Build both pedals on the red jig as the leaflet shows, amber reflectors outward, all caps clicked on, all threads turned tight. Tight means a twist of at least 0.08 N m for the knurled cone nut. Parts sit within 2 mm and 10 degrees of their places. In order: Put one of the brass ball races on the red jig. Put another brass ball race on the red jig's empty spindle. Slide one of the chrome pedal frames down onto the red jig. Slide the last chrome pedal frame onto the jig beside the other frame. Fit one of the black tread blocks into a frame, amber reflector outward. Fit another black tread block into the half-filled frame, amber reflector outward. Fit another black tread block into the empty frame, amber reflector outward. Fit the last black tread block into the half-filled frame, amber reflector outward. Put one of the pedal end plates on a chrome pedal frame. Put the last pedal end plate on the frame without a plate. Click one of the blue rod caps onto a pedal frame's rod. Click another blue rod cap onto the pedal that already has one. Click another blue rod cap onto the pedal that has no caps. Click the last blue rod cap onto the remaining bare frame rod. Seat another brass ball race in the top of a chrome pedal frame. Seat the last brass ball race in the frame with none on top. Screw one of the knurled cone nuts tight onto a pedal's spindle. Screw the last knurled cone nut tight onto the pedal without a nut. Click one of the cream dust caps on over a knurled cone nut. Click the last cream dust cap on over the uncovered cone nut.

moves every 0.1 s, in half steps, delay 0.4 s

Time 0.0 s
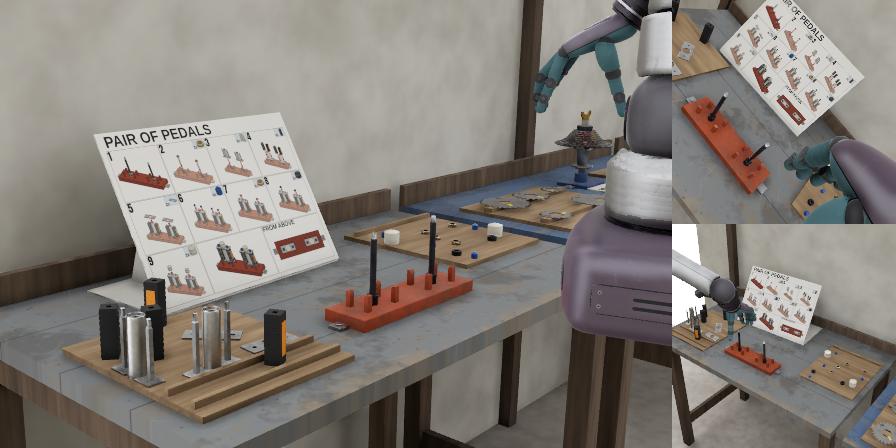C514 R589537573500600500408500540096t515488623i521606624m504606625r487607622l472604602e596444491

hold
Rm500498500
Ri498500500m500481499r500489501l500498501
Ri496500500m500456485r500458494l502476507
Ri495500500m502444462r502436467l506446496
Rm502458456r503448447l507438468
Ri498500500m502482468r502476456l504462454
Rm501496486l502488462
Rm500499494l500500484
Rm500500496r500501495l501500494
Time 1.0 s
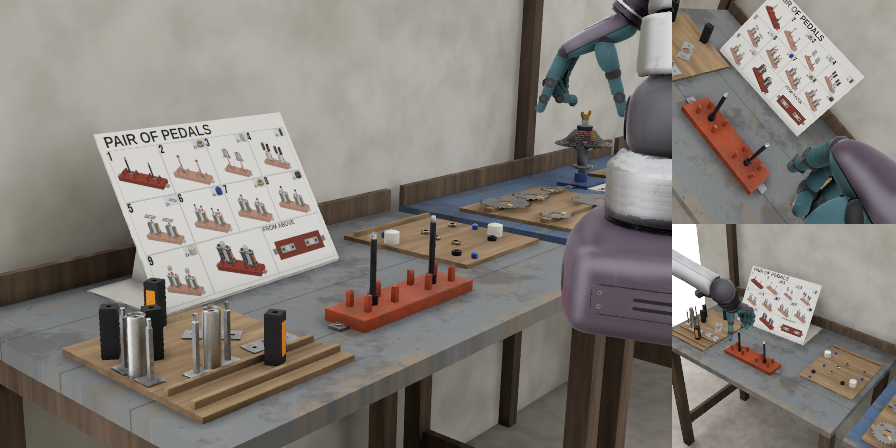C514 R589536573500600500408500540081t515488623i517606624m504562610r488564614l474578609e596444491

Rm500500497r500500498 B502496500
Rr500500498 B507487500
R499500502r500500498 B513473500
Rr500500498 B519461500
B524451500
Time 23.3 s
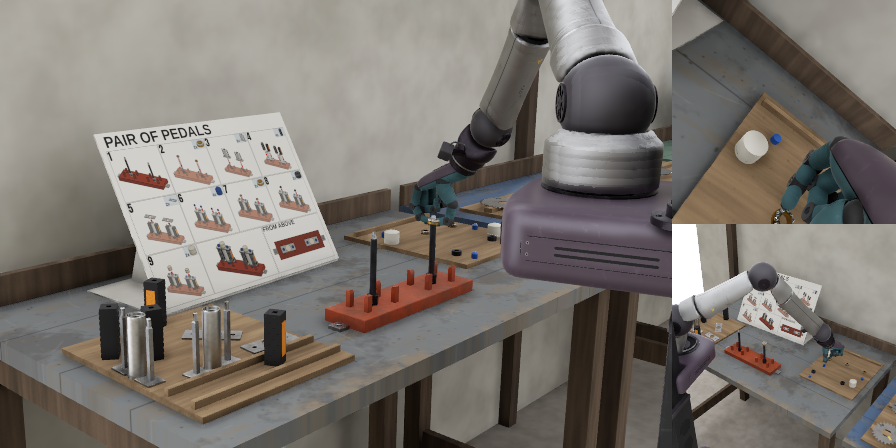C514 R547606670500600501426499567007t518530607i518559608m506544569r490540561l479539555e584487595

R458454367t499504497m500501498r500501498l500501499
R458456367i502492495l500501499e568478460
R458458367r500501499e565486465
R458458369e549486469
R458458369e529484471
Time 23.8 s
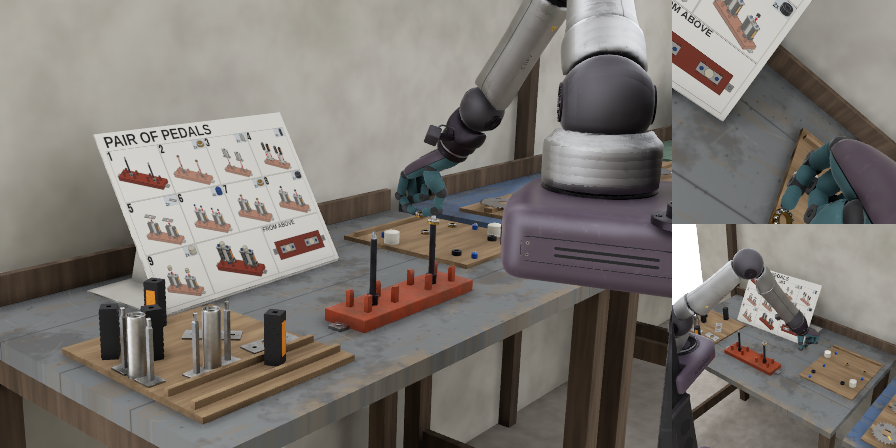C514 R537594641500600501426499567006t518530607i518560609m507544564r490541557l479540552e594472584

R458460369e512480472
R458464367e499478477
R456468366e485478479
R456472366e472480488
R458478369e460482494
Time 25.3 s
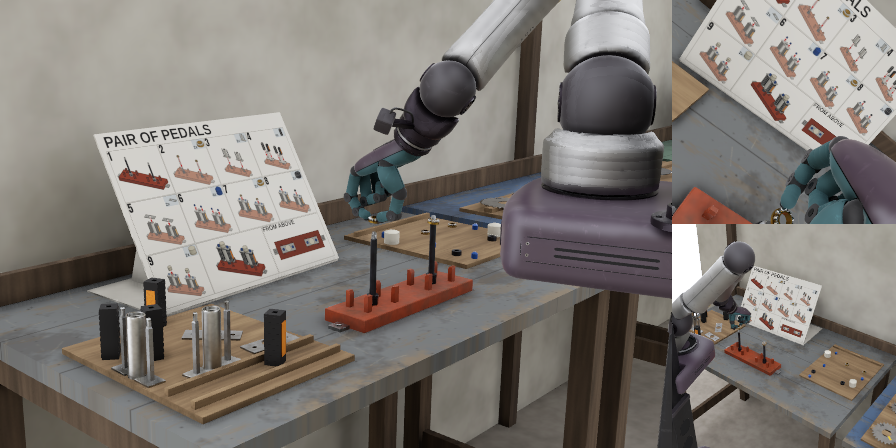C514 R514581571500600501426500567007t518531607i519560609m507545563r490542556l478541551e595468579

hold
hold
hold
R500502500493500496500
R498502501487500494500
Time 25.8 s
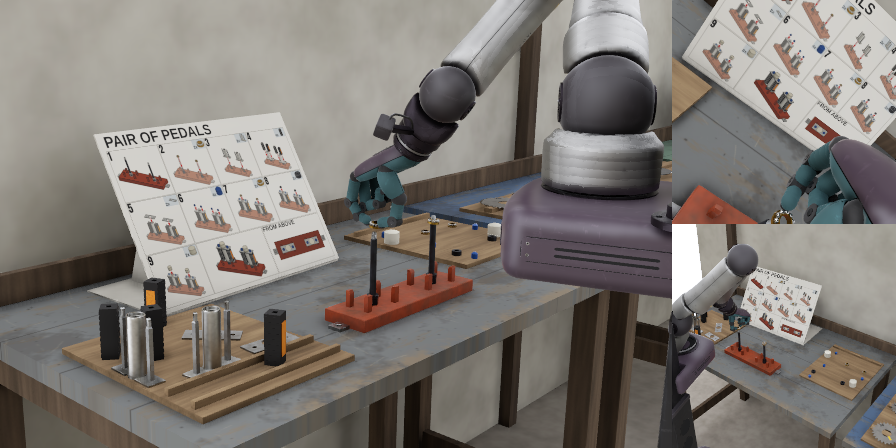C514 R514583571500600500426500567008t517529607i518558608m507544565r490542558l479541552e594469581

R498504501487500494500
R498504501491500495500
R500506500495500496500
R500508500
R500508500
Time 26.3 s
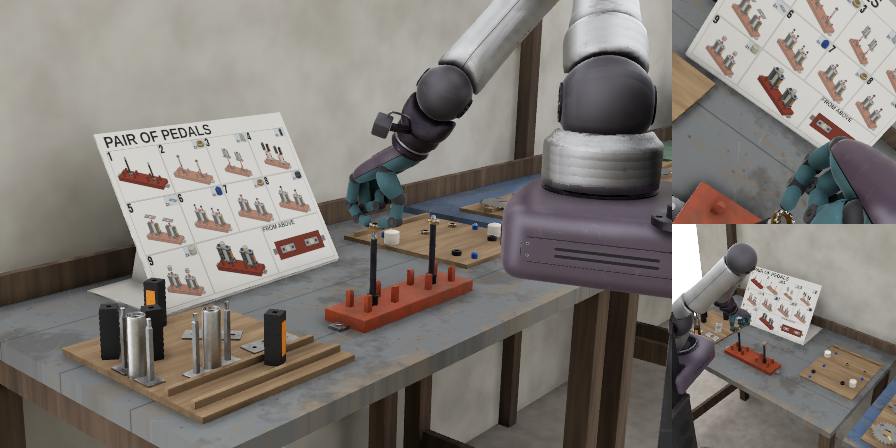C514 R514583571502600496426504567008t517529607i519558608m507544565r490542558l479541553e594468580

R501508498
R501510498
R501512498
R500512500
R502510501
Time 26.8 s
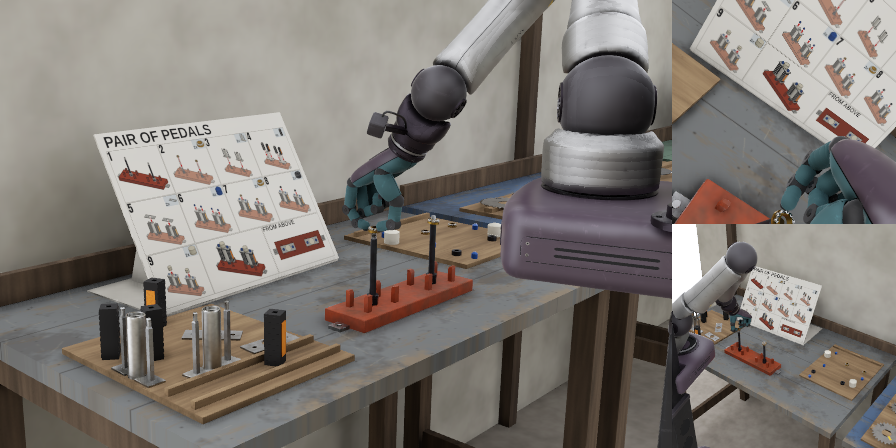C514 R514585571504600493426508567008t517529607i519558608m507544565r490542558l479541553e593468580

R502508501
R501508498e502514513
Re503512511
hold
Rt500502499m500500501
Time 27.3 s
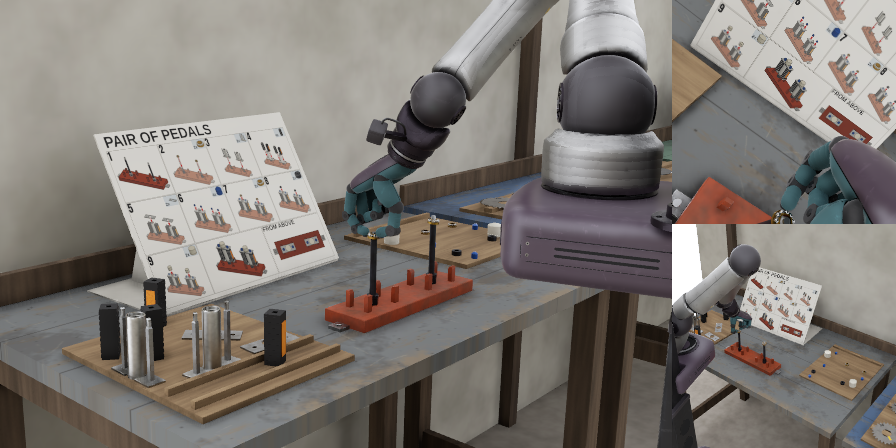C514 R514587571504600493426508567008t517529607i519558608m507544565r490542558l479541553e592471583

Ri500497499
hold
Rt500502498
Rt500501499i500498499
R502498501t501500500i501500500
R500496500t500498500i500502500
R500492500t500495501i500504500
R501490498t499492501i499510500m500500502r500500502l500499501
R502486499t500498500m500499505r500500503l500499504
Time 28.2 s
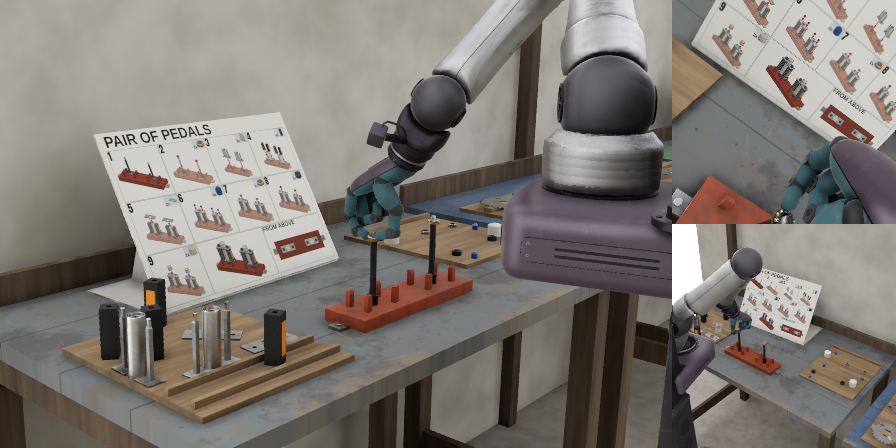C514 R514588571504600493426508567007t517529607i518559608m507544566r490542558l479541553e592473584

R502482499i499506500m500500506r500500504l500499504
R501476498m500500505l500499504
R501474498m500500503r500500502
R501476498m500500502r500500502l501499502
R501482498
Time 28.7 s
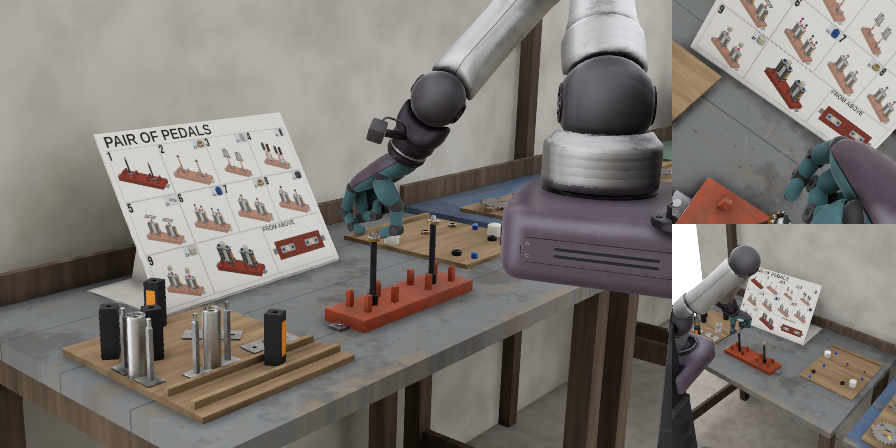C514 R514586571504600493426508567018t517522607i518567608m507544568r490542560l478540555e592471583

R502488501
Rr500499501
hold
Rr500499501
R501500498r500499501
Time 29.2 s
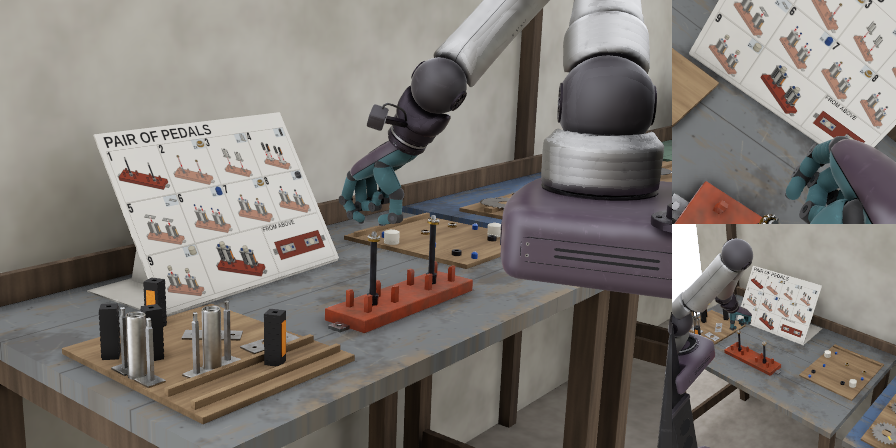C514 R514582571504600493426508567017t517525607i517569608m507543574r490542564l479539559e593465577

hold
Rt500498504i499504506m499500505
Rt501489513i500515515m499505523
Rt501475517i503528516m498523542
Rt500468512i506529510m499554544
Rt498475504i506520502m500555528
Rt497487499i504509499m503538508
Rt498495499m502517500
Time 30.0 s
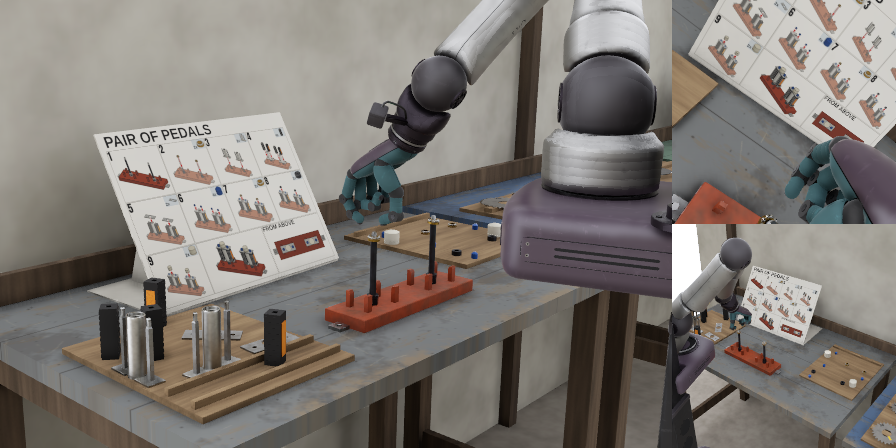C514 R514581571504600493426508567022t517522612i516575615m506543582r490540566l479539559e593465576

hold
R501498498t499505501i501494501m500493500
R499492498t499516501i500488501m500488500
R493484489i500487501m500488500
R478480475t500512500i500489500m500488500e480488490
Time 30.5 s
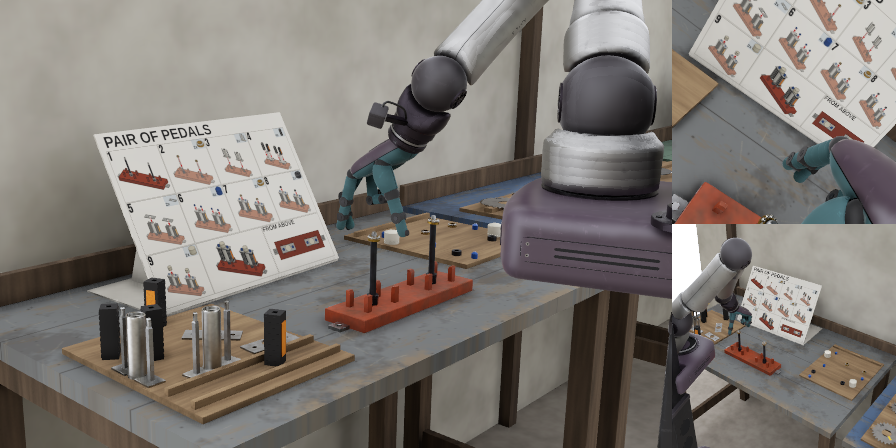C514 R514581571504600493426508567096t516489623i523605624m506603625r490540566l479539559e593465576

R461480455502498501500t500511500i500489500m500488500e458492500
R439488432t500513500i500490500m500488500e424506517
R422498412504496501500t500513500i500489500m500488500e390516526
R411506400503494503500t500510500i500489500m500489500e365530527
R408512395503494503500t500502500i500494500m500495500e351538518
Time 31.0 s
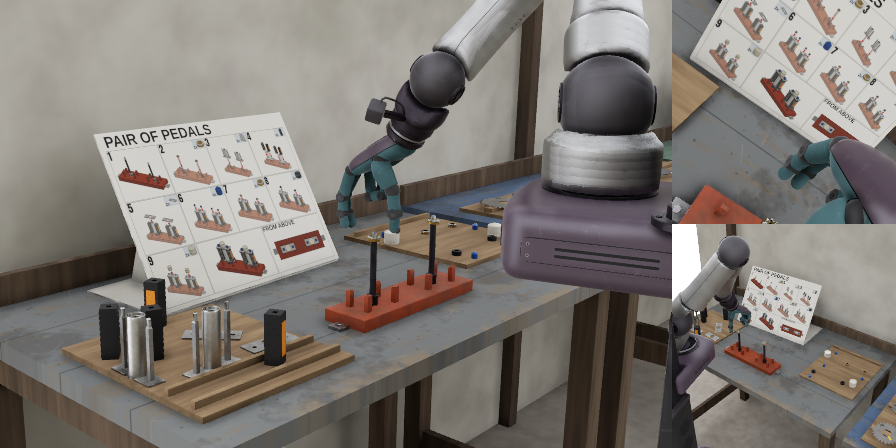C514 R513579569504600493426508567072t515504624i523591626m506591625r490540566l479539559e592463574

R408518395503494503500t500502500i500494500m500496500e346544506
R408520395505494504500t500499500i500498500m500499500e343548493
R408522395505494504500t501511498i500493499m500494498r500500499l500500499e348552478
R409522394505494504500t500503500i500499500m500499500r500501500l500500501e354552465
R409522394t501511498i500494499m500495499r500500499l500500499e364554453
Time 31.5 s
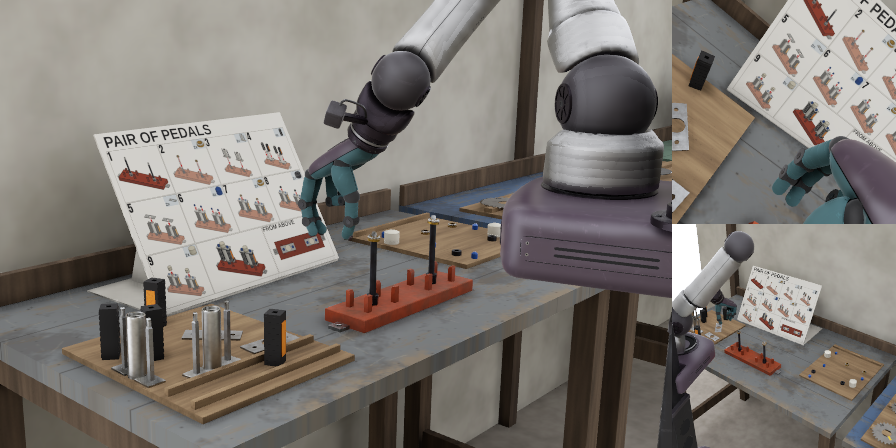C514 R497579552503600495424506565040t515519625i523575626m506574625r490540566l479539559e570467579

R412522397503494503500t500497501i500502500m500502501r500500501l500500501e374554446
R419520407503496503500e393550445
R432518421
R451512442501498502500
R466508459
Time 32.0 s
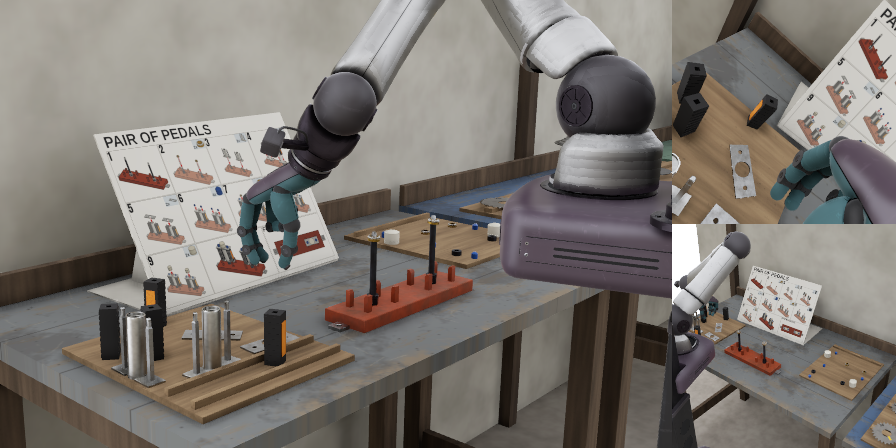C514 R479583533502600498422502562031t515525624i523570625m506570625r490540566l479539559e539477574

R480504475
R488502486
R494500492
hold
hold
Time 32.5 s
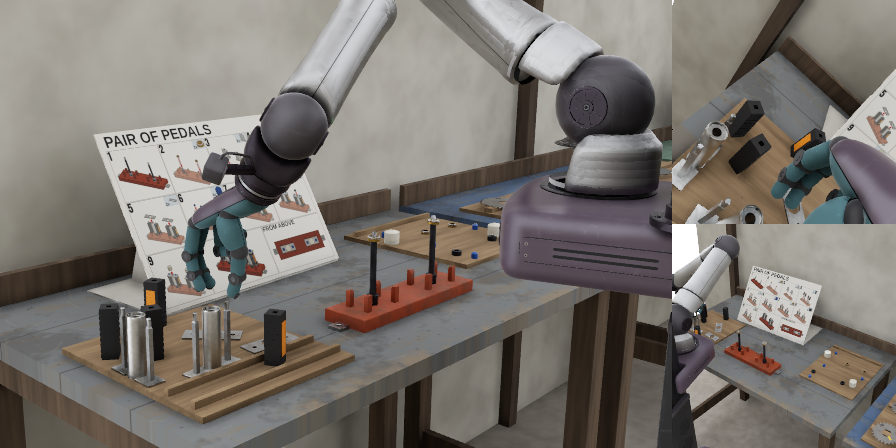C514 R464587515501600500420500560034t515522625i523572625m506571625r490540566l479539560e522485564

hold
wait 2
R503498503
R505498504
hold
hold
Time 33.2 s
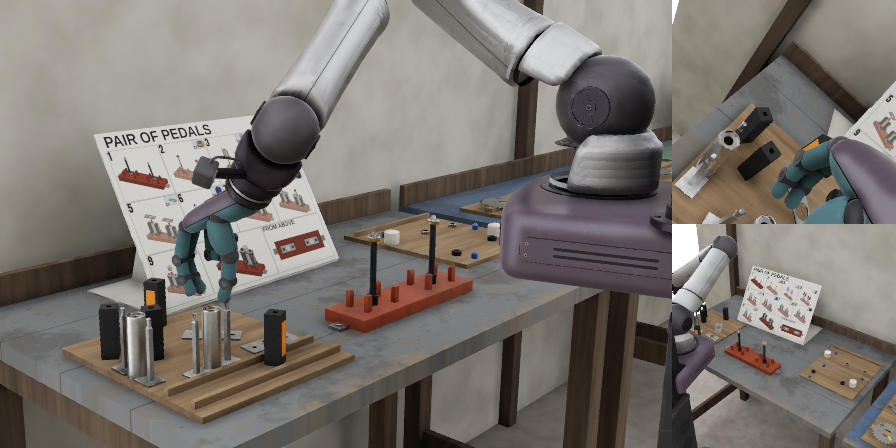C514 R461588512500600500420500560034t515522625i523572625m506572625r490540566l479539560e520486562

hold
R501514502
R501530502500498500500
R501540502
R503538503
R504530501
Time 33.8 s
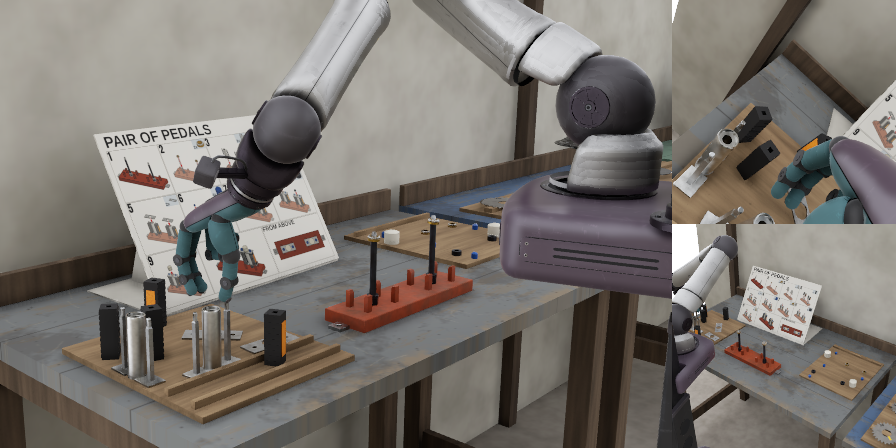C514 R461588513500600500420500560034t515522625i523572625m506572625r490540566l479539560e520486563

R504522501
hold
hold
hold
hold
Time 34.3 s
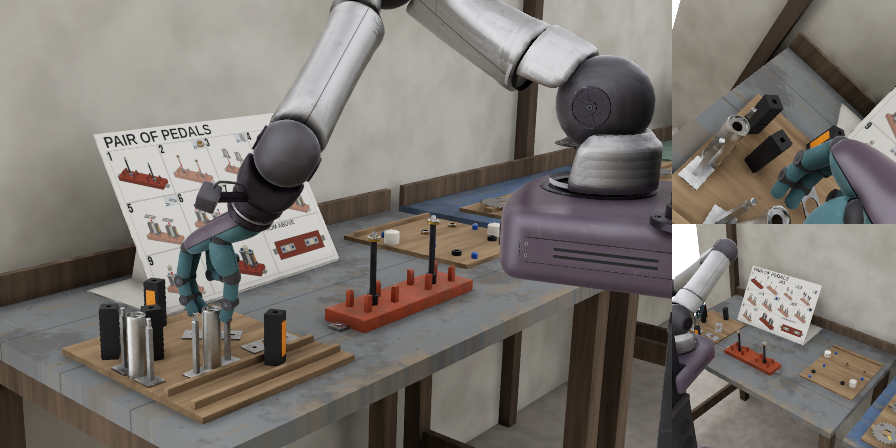C514 R461595513500600500420500559034t515522625i523572625m506572625r490540566l479539560e517490562

Re498492491
Re500466466
Re503442442
Re504432424
R502498501e506432416
Re509438415
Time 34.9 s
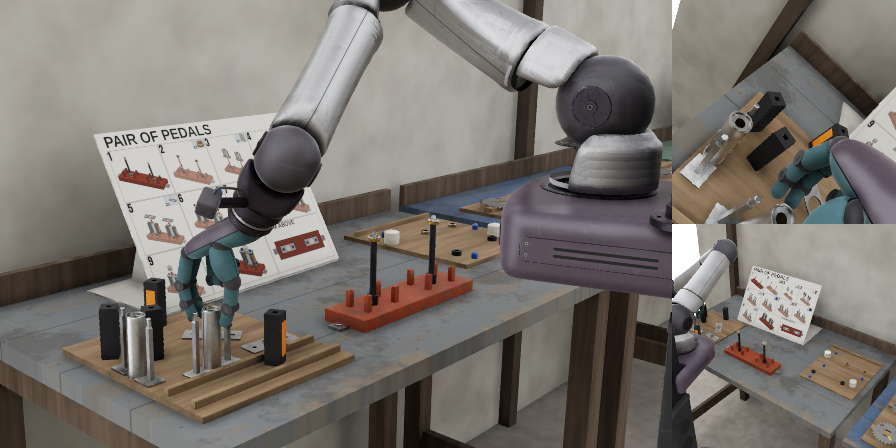C514 R461596513500600500420500560034t515522625i523572625m506572625r490540566l479539560e516491562

Re509446413
Rt500506500i500496500m500495500e509456421
Re507470442
R501500502t500506500i500496500m500495500
Rt500505500i500496500m500495500
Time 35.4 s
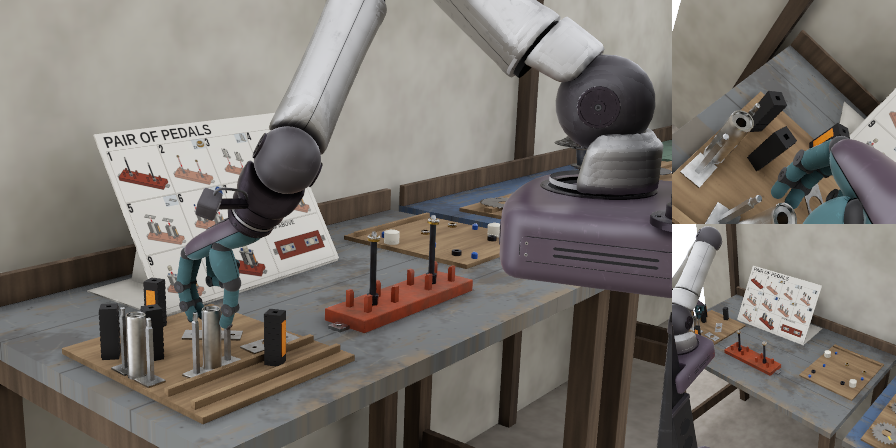C514 R461597513500600500420500559034t515522625i523572625m506572625r490540566l479539560e517478547

Rt500505500i500496500m500495500
Rt500505500i500496500m500495500
Rt500500499i500495500m500499500
Rt500503499i501500500m500499499
Rt500507498i500499499m500497498r500500499l500500499
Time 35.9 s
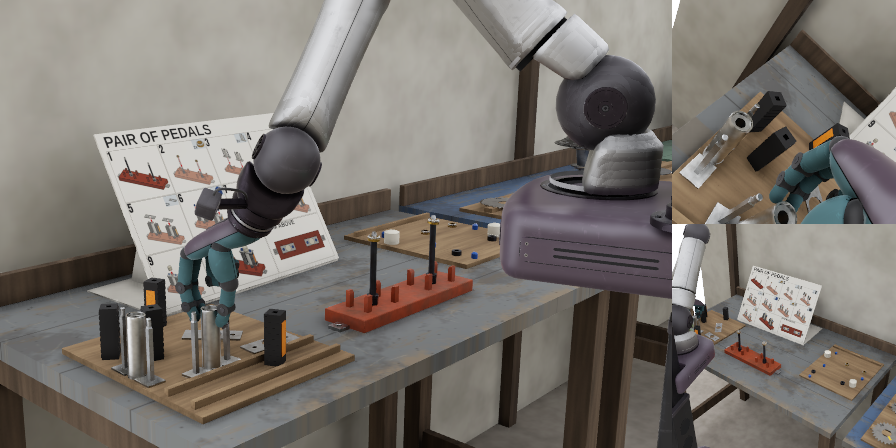C514 R461597513500600500420500560021t515529625i523566625m506565626r490540566l479539560e518472537

Rt501513497i499498499m500495498r500500497l501500497
Rt501510498m500496499
Rt500508498i499496499r500500497
Rm500495498r500500497l501500497
Rr500500497
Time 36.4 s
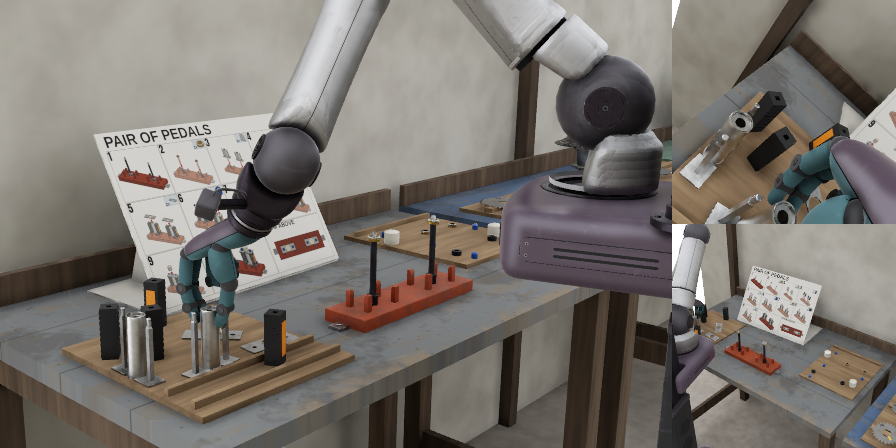C514 R461597513500600500420500560018t515530625i524564625m506563625r490540566l478539559e518472537

R504496501r500500497
R504488501t501509498r500500497l500501498
R503478503
R505470510r500501498l500501498
R513464527i500495499
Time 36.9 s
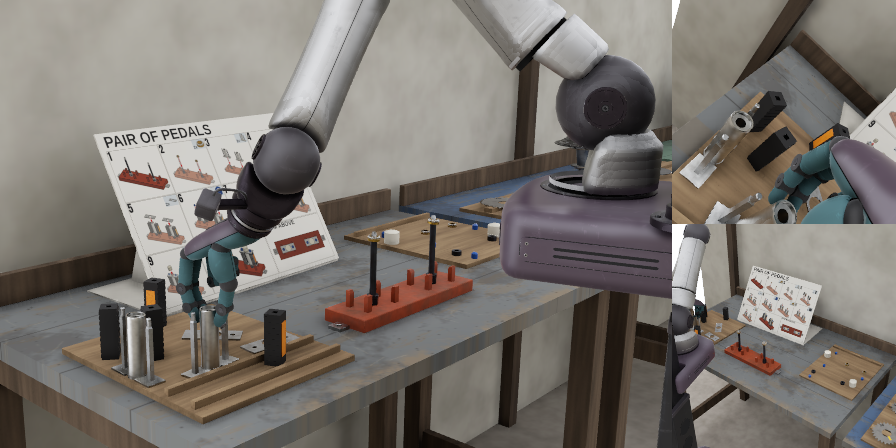C514 R461597513500600500420500560017t515531624i523565625m506563625r490540561l479539555e518472537

R523460555t500510497r500501498l500501499
R534456581m500494498l500501499
R545454601500502500500r499501499
R552454612t501510497i499494498r499501499l500501499
R560454614500504500500
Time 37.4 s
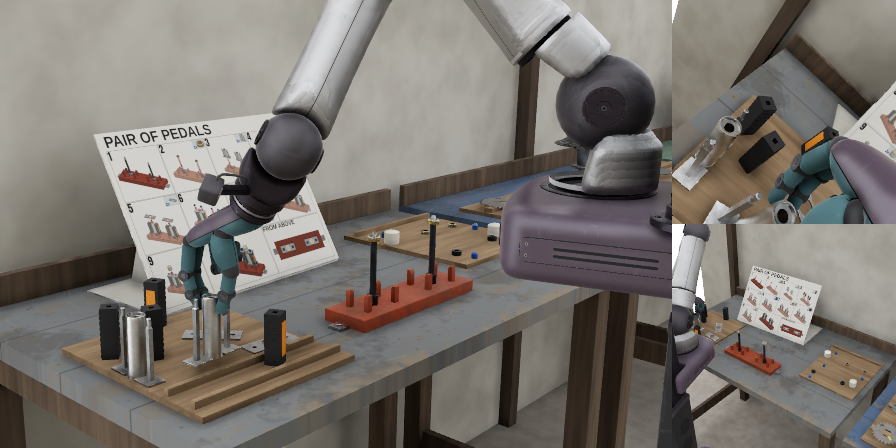C514 R462592515500600500420500559017t515531625i524564625m506563625r491541558l479540552e522469537

R564456613
R569456612500504500500i499495499m500495498r500502499
R574458610500504500500
R577458606
R582458604500504500500
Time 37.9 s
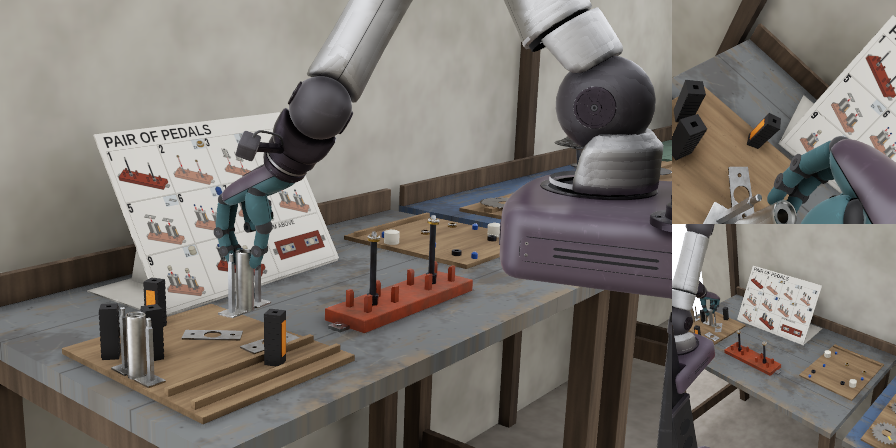C514 R472583537500600500420500561017t515531625i524564625m506562625r490542556l478542551e537458543

R585458600500504500500
R590460596500504500500
R594462592502504501500
R599462590
R602464585501504498500
